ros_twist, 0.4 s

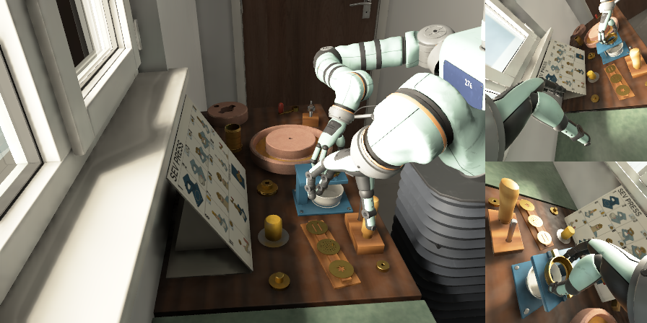R 447 48 120, -8 -1 -100, 84 54 -7, 53, tips 12 8 104, 18 73 105, 3 74 105. L 531 455 306, 0 0 -100, -58 82 0, 81, tips 13 10 103, 18 -89 104, 3 -90 105. Base. Camera 668 903 661, 0 -86 -52, -100 3 -5

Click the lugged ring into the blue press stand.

right_twist: {linear: {x: 0.002, y: -0.002, z: -0.010}, angular: {x: 0.01, y: 0.01, z: 0.00}}
right_gripper: {position: 0.038}
right_thumb: {thumb_x: 0.000, thumb_y: 0.000, thumb_z: 0.000}
right_index: {index_x: 0.000, index_y: 0.000, index_z: 0.000}
right_middle: {middle_x: 0.000, middle_y: 0.000, middle_z: 0.000}
left_twist: {linear: {x: 0.000, y: 0.000, z: 0.000}, angular: {x: 0.00, y: 0.00, z: 0.00}}
left_gripper: {position: 0.081}
left_thumb: {thumb_x: 0.000, thumb_y: 0.000, thumb_z: 0.000}
left_index: {index_x: 0.000, index_y: 0.000, index_z: 0.000}
left_middle: {middle_x: 0.000, middle_y: 0.000, middle_z: 0.000}
cmd_vel: {linear: {x: 0.000, y: 0.000}, angular: {z: 0.000}}
